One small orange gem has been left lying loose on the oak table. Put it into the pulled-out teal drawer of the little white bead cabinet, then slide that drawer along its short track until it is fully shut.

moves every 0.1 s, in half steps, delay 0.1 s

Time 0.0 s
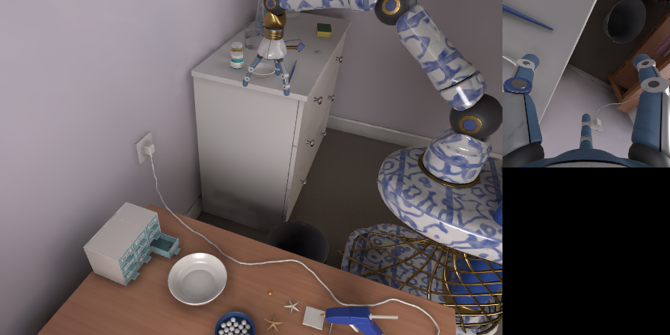C541 R523638512499600499462499408142t500418647i571541647m429541647e592563470

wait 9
R501500497
R500500481500504500500t500506500i495497500m505497500
R498498463500508500500t500512500i490494500m510494500
R497498445500510500500t500511500i490494500m510494500
R497500430500514500500t500509499i491495499m509495499
R497504416500518500500t500506500i491495500m509495500
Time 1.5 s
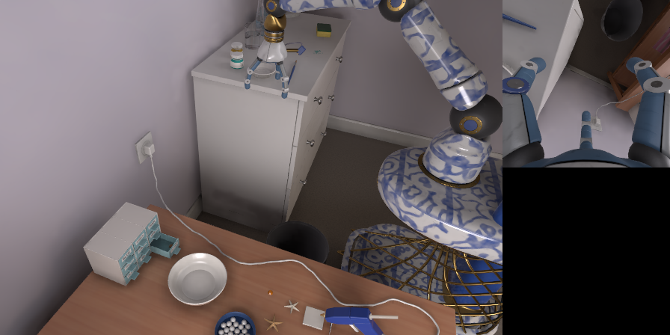C541 R523638505500600499457499410126t500429647i561535647m439535647e593559466

R497508404500520500500t500505500i490495500m510495500
R496514400500520500500t500506500i490494500m510494500
R496522400500520500500t500507500i490494500m510494500
R496532402498520501500t500508500i490494500m510494500
R495538405498520501500t500508500i490494498m510494498
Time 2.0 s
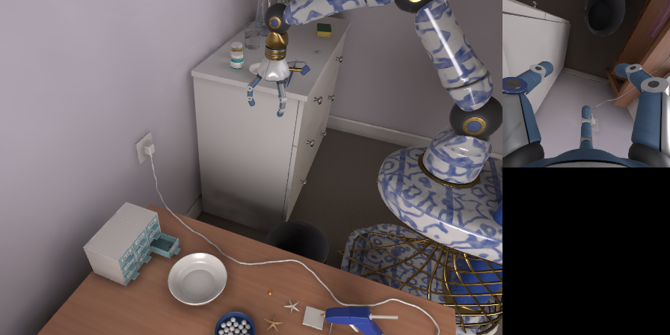C541 R522641479499600500441500419097t500439647i547527647m453527647e595551454

R496542407499522498500t500508500i490494494m510494494
R498546408499522498500t500508500i490494490m510494490
R496548410500520500500t500508500i489494488m511494488
R496546410500520500500t500511495i490494492m510494492
R498546408498520501500t500512491i491495496m510495496
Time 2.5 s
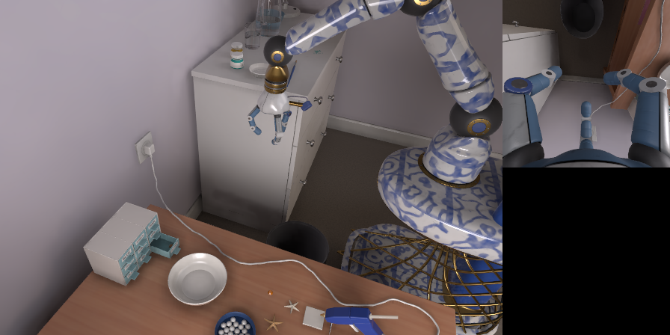C541 R522653453500600500426500433062t500452647i530517637m470517637e592550443

R498546408498520501500t500512488i492495498m508495498
R495546408500520500500t500512490i495497499m505497499
R495548408500520500500t500509495i497498500m503498500
R496548410498520501500t500507498i498499500
R498546408498520501500t500505500
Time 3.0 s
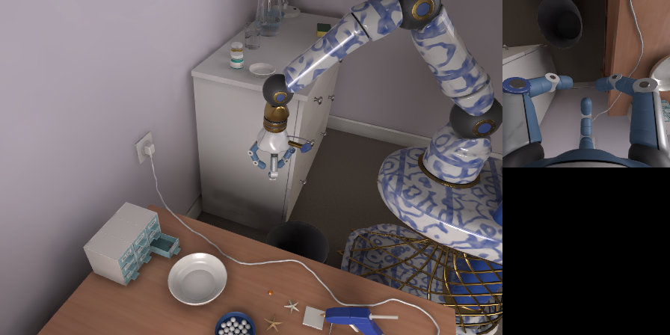C541 R521666428500600500414500448034t500471633i520511633m480511633e585554432

R498546408500520500500t500505500
R496546410500522500500t500504500
R498548408498520501500
R498548408499520503500
R496546410501520502500
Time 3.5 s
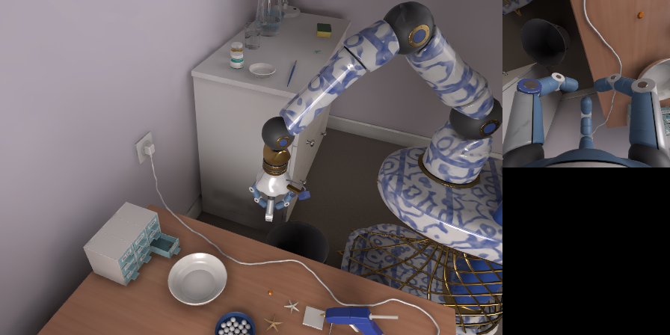C541 R521679403500600500406500466027t500478633i519511633m481511633e579562417

R496546410498520501500
R497544416498520501500
R497542423498518501500
R497542430498514501500
R497540437498512501500
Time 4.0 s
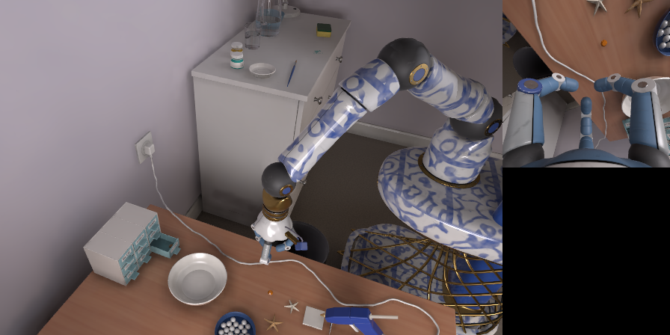C541 R520692379500600500401500485027t500478633i519511633m481511633e575573401

R498536446500512500500
R498534456501510502500
R499536472499506503500
R500534486498504501500
R501528494
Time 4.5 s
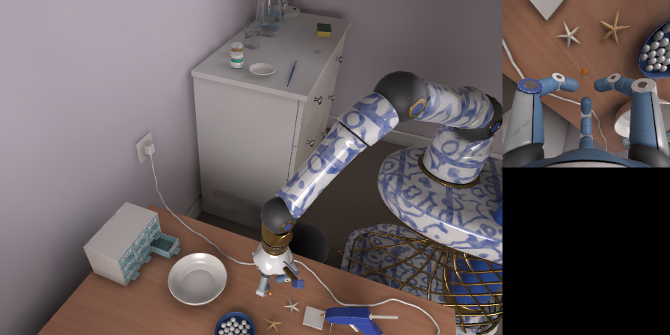C541 R520703366500600501400500494027t500478633i519511633m481511633e573584392

R502520499
R500512500
R498506501
hold
hold
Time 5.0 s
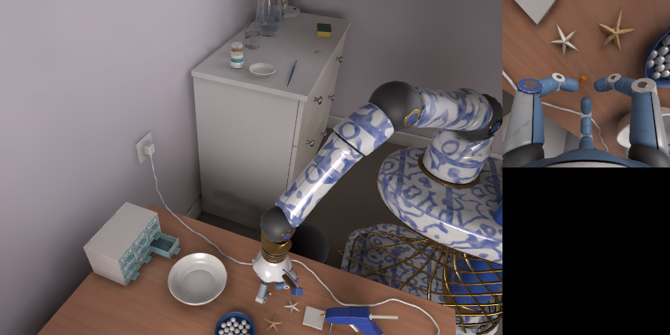C541 R520708365500600500400500495027t500478633i519511633m481511633e572588391

hold
R502502499
R503506501
R503510501
R504510502
R503510501
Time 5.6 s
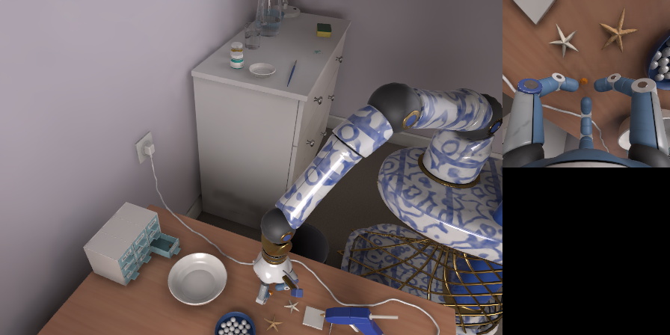C541 R520709365500600500400500495027t500478633i519511633m481511633e572589391

R501510502
R501510502
R503510501
R503510501
R503510501
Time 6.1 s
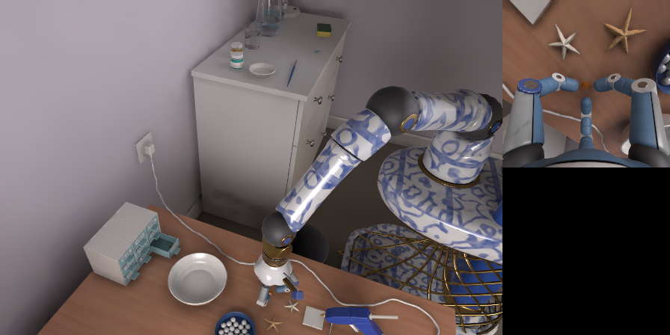C541 R521712366500600500400500495027t500478633i519511633m481511633e572591391

R501512502
R500512500
R500510500
R500500500
hold
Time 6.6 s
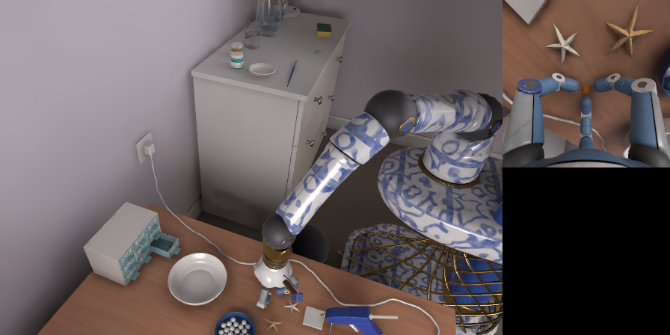C541 R521714366500600500400500495027t500479632i518510632m481510632e571593390

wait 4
Rt500502500i497499500m503499500
Rt500504500i496498500m504498500
Rt500504500m504498500
Rt500504500i496497500m504497500
Rt500504500i496498500m504497500
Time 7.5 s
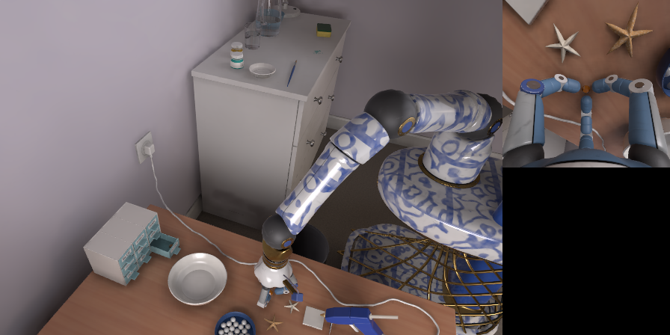C541 R521714366500600500400500495020t500482632i515509632m485509633e571592390

Rt500504500i496498500m504497500
Rt500504500i496498500m504498500
Rt500504500i496497500m504498500
Rt500504500i496497500m504498500
R500500500t500501499i499499499m502499499
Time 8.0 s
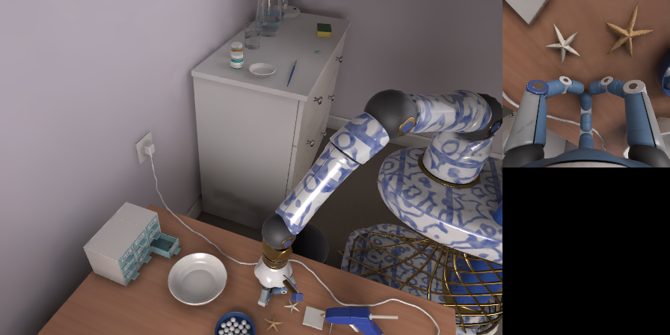C541 R521714366500600500400500495008t500488633i510506633m490506633e571592390

Rt500503497i496497496m505498496
hold
hold
hold
R500494500i495498497
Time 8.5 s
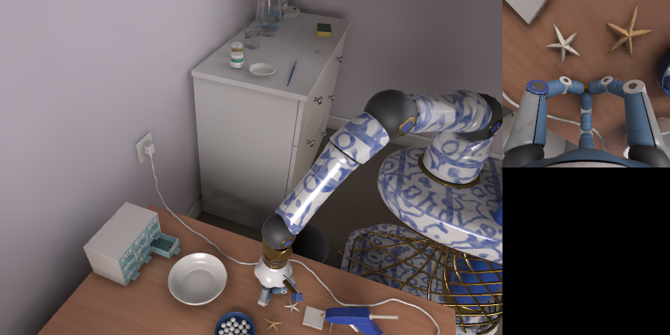C541 R521714366500600500400500495008t500488633i511506633m490506633e571592390

R500488500m504497497
R500482500
R500476500
R498468504
R491464508498502504500
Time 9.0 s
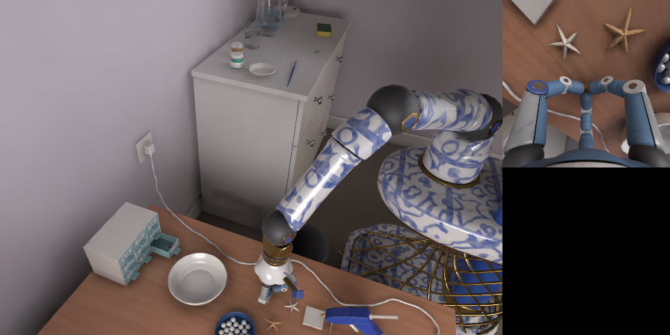C541 R521711366500600500400500495008t500488633i511506633m490506633e572589391

R471466521492506510500
R452470536488510515500
R435478550484514520500
R426482558481516522500
R421484561480518525500
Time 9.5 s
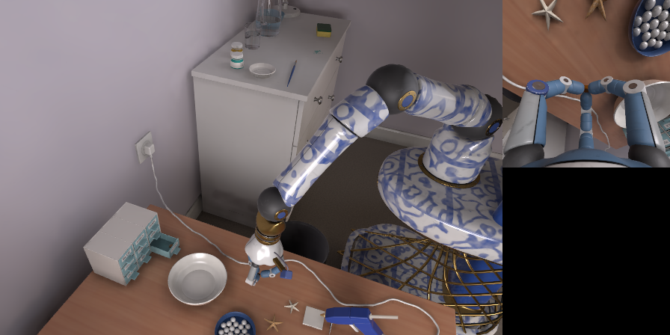C541 R511702373489599492401489503008t500488633i511506633m490506633e571583399

R420484560480518525500
R418484558480518525500
R418484558481518526500
R415486546481518526500
R410488530480516525500
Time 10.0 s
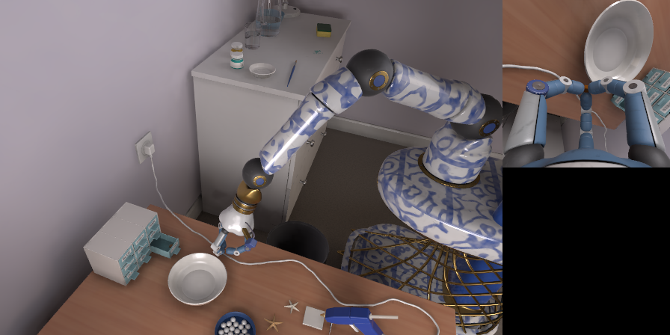C541 R488698388465591479407470523008t500488633i511506633m490506633e565584419

R411488517480516525500
R416488510482514524500
R422494508484512520500
R429500508487510516500
R440508511490508514500
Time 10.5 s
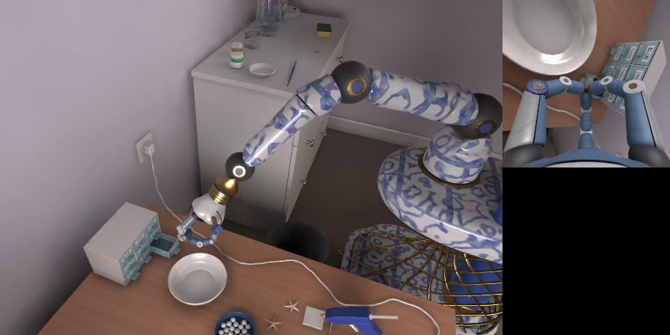C541 R463694393444578471419458542008t500488633i511506633m490506633e561597429

R451516513493506512500
R464522514495506508500
R473524510496504505500
R483520506
R491518504
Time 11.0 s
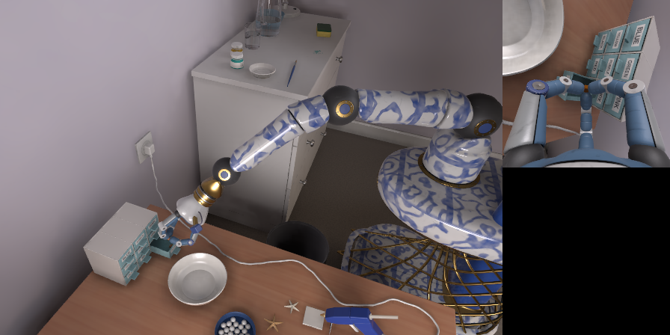C541 R451698397437571470426455549008t500488633i511506633m490506633e559613430

R497512499
hold
R500500500i494499496
hold
R500500500
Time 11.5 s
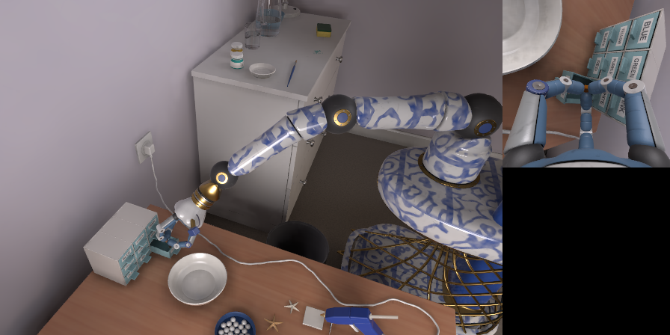C541 R449701397436571470426454549008t500488633i510506633m490506633e559617430

hold
hold
R501502502
R501504504
R502504506
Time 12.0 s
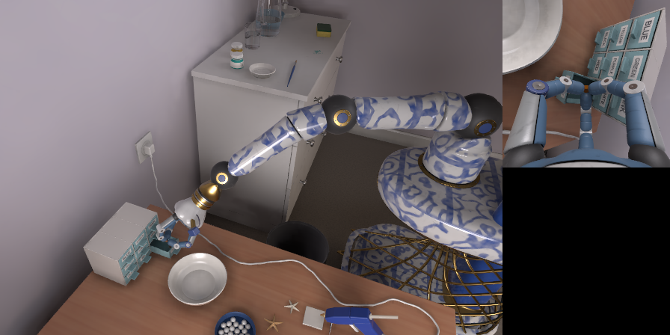C541 R449701397436571470426454549008t500488632i510507632m490505633e559617430

R502502506t500502499i497498498m504498497
Rt500501499i499499499m501499499
Rt500499500i501500500m499500500
Rt500498500i501501500m499501500
Rt500498500i502502500m498501500
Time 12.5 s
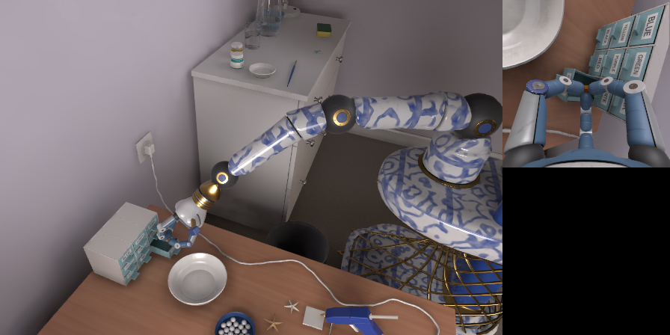C541 R449702398436571470426454550009t500487632i510507632m490505633e559618431

Rt500494500i505503500m494504500
Rt500496500i505502500
Rt500497500
Rm499501500
hold
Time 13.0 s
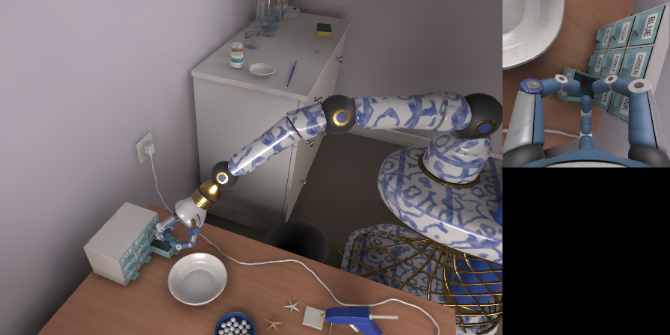C541 R449702398436571470426454549021t500482633i515509632m484509633e559618431

hold
R504490499
R509480496
R519476492501500504500
R527476490504500509500
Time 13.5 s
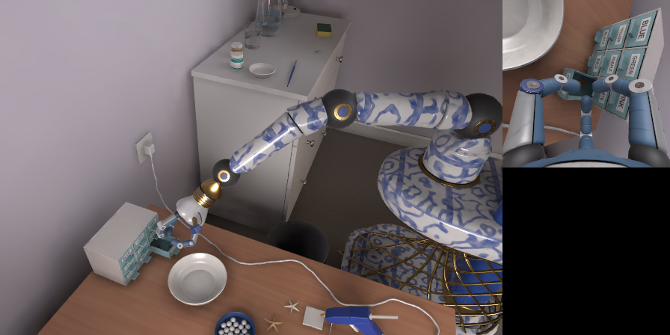C541 R451699398436570470426454550021t500482633i516509632m484509633e559614432

R534480490506500513500
R536486489507498514500
R531490489508498512500
R522492490505498508500
R513496494
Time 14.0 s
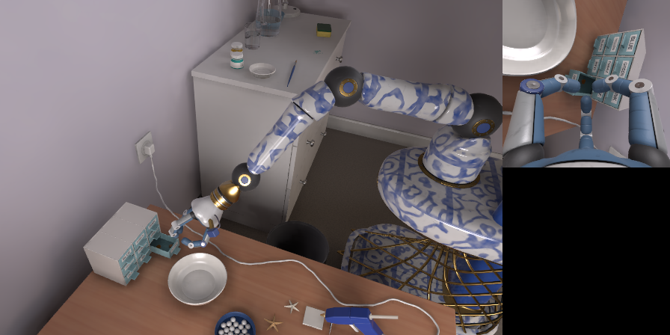C541 R459695395428564473432443546021t500482633i516509632m484509633e561602436

hold
hold
hold
Rt500503502i500500502m500500502
Rt500516506i502503511m497501511
Rt500532506i497501518m502498518
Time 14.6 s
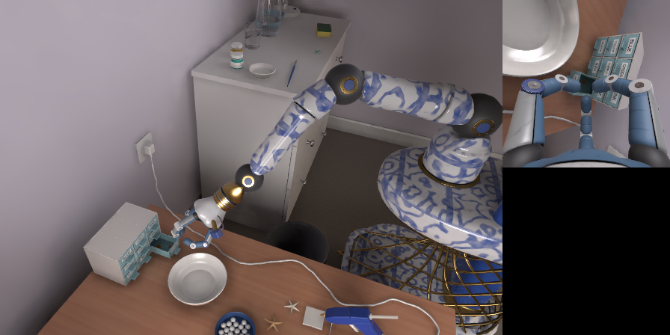C541 R460694395428564473432442545020t500484634i516510634m484509634e561600437

Rt500543497i496501517m503498517
Rt500534492i495500511m504497511
Rt500523488m503498504
Rt500507496
Rt500499501i497499499m502499499
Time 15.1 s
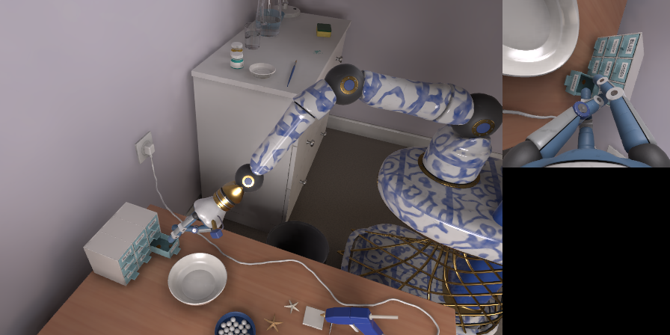C541 R460695395428564473432442545031t500532631i514513655m484509656e561600437

Rt500493505i494495492m505497492
Rt500482511i496494477m504498477
Rt500475512i502497460m499501461
Rt500475511i510503463m492505463
Rt500480509
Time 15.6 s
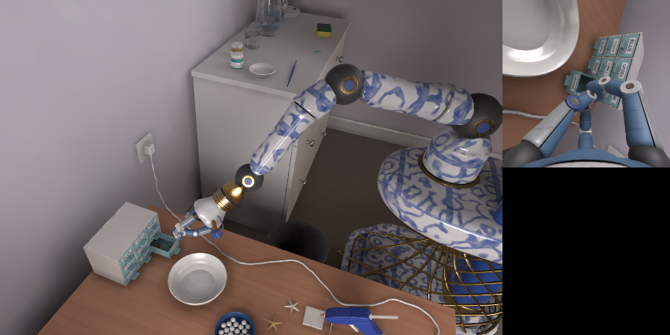C541 R460694395428564473432442545015t500520637i512504628m487504628e561600437

Rt500488506i502504490m498504491
Rt500496501i502502497m498502496
Ri501501498
R500502500502500503500
R500510500503500508500
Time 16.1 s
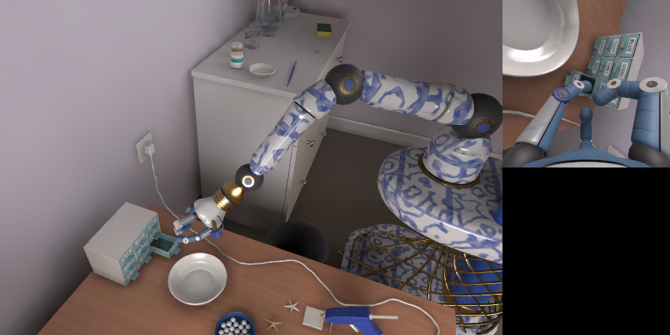C541 R460694395427563473433442545010t500501646i516510609m483509608e561600437

R500520500505498511500
R498524501507498514500
R498526501508498516500
R498526501508498516500
R498526501507500514500
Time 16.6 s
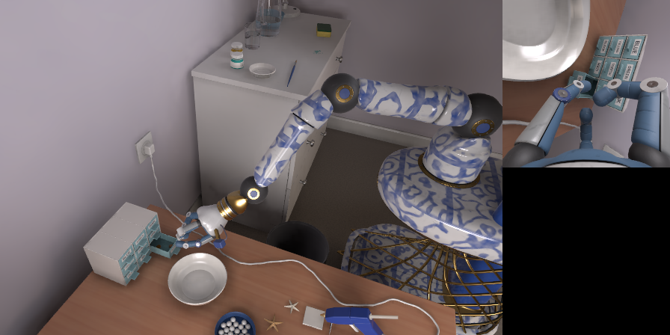C541 R460700395421556476440431540010t500500646i516510608m483510608e560607438

R498524501506500513500
R497522502504500509500
R497522502503500505500
R497518502
R497512502
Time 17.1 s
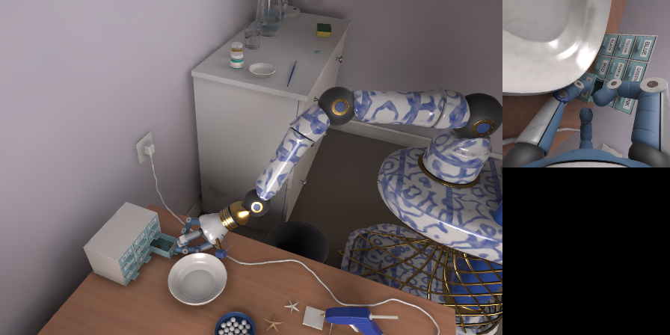C541 R458706396416550478446425537010t500500646i516510608m483510608e560615437

R497508502
hold
hold
R500500500t500498501
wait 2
R500502500t500498502
Rt500497502
R497502502
R492502503t500496502
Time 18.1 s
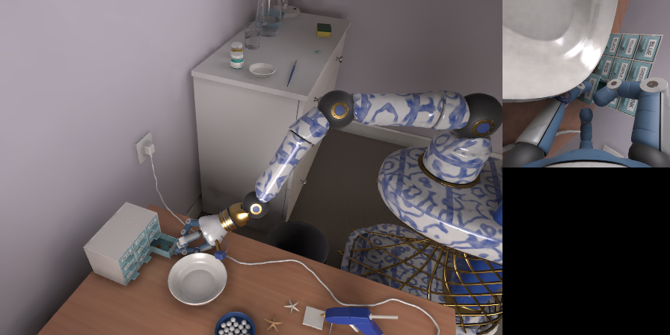C541 R458708396416550478446425537011t500502646i516510608m483510608e560618436

R489502505
R487502506t500495502
R483502506
R479502509
R476502511
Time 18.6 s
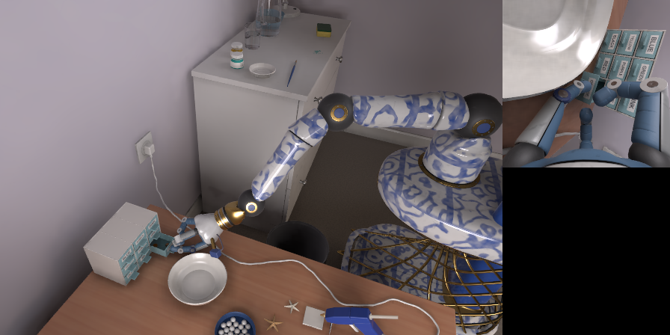C541 R454708397416550478446425537010t500501646i516510608m483510608e560619436

R473502510t500495503
R473504510
R475502509
R476502511
R479502509
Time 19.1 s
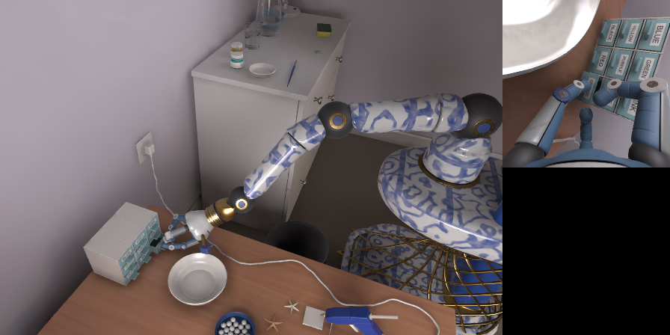C541 R448708400416550478446425537010t500500647i516510608m483510608e560625435

R484502505t500495502
R489504505
R491502504
R492502503
R494504502
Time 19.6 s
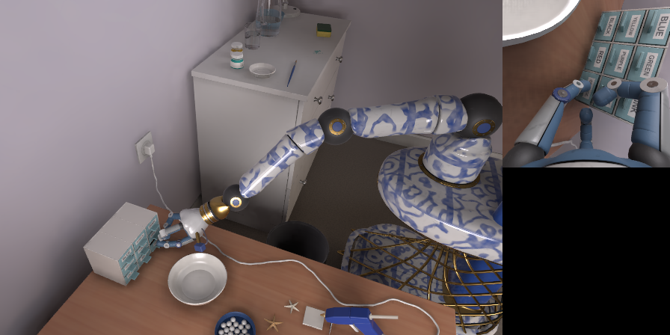C541 R444707402416550478446425537010t500500647i516510608m483510608e561629434

R494504502
R496502501
R496502501
R496502501
R496502501
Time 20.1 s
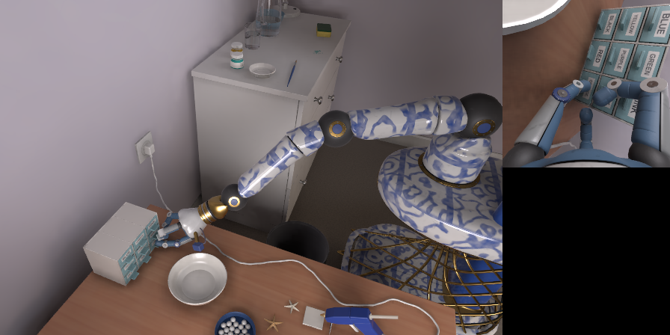C541 R443707402416550478446425537010t500500647i516510608m483510608e561630434

R497502502
Rt500497502
hold
Rt500497502
hold
Rt500497502
R505498497
R516490492
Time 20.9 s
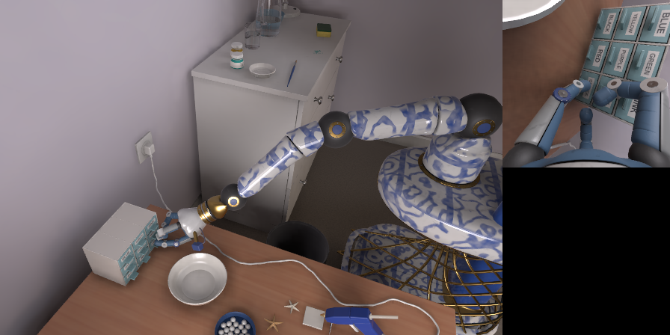C541 R443707402416550478446425537010t500499647i516510608m483510608e561631434

R529476490499498498500t500498501
R539462491497500495500t500501499
R548448493493502490500t500503498
R554436498492502484500
R556428502492500481500
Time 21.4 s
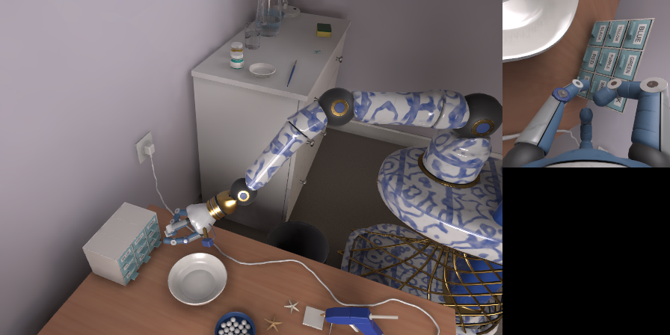C541 R452700400418552477443428539011t500499648i516510608m483510608e560613438

R555430500492500481500
R549436499491502482500
R543446496492502484500
R534454497494500487500
R526462500496500491500
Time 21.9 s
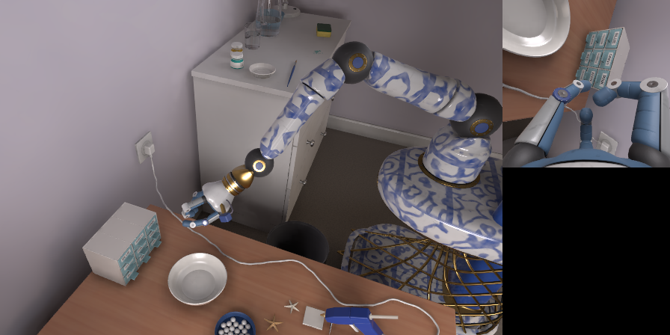C541 R466683400426562474434440545010t500500647i516510608m483510608e565587442

R519476500496500493500
R509490499
hold
hold
Ri500500501m500500501
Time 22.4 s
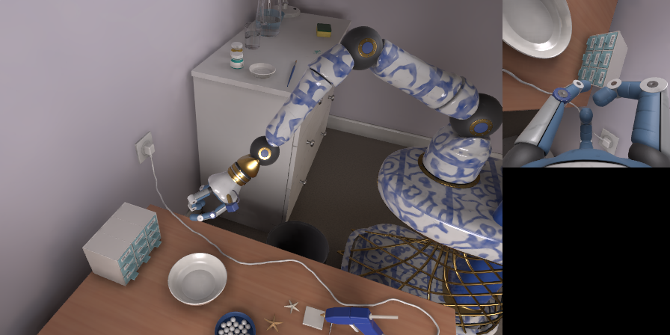C541 R470677400429565472431445546010t500500647i516510608m483510608e568581443

Rt500488504i503502511m497502511
Rt500468508i517510531m483510531
Rt500439505i540523537m460523537
Rt500434496i548527525m452527525
Ri534519508m466519508
Rt500477493i519511499m482511499
